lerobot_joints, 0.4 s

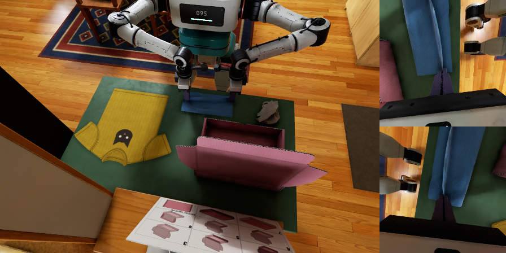R joints 103 15 -102 95 -79 80 -19, 430 -18 26, 0 0 -100, 99 11 0, 3. L joints 107 49 -107 117 98 -81 -18, 401 200 25, -1 0 -100, -99 -11 1, 3. Torso joints 206. Base. Camera 1058 180 903, -46 -15 -87, -22 97 -5
{"right_j1.pos": 102.5, "right_j2.pos": 15.3, "right_j3.pos": -102.3, "right_j4.pos": 95.4, "right_j5.pos": -78.7, "right_j6.pos": 80.0, "right_j7.pos": -18.6, "right_grip.pos": 2, "left_j1.pos": 106.8, "left_j2.pos": 48.9, "left_j3.pos": -107.4, "left_j4.pos": 116.6, "left_j5.pos": 98.2, "left_j6.pos": -80.9, "left_j7.pos": -18.2, "left_grip.pos": 2, "t1.pos": 206.2, "forward.pos": 0.0, "left.pos": 0.0, "turn_left.pos": 0.0}

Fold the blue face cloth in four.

{"right_j1.pos": 102.2, "right_j2.pos": 15.4, "right_j3.pos": -102.6, "right_j4.pos": 96.0, "right_j5.pos": -79.1, "right_j6.pos": 79.6, "right_j7.pos": -18.1, "right_grip.pos": 3, "left_j1.pos": 106.5, "left_j2.pos": 49.0, "left_j3.pos": -107.6, "left_j4.pos": 117.1, "left_j5.pos": 97.7, "left_j6.pos": -80.6, "left_j7.pos": -17.8, "left_grip.pos": 3, "t1.pos": 206.2, "forward.pos": 0.0, "left.pos": 0.0, "turn_left.pos": 0.0}
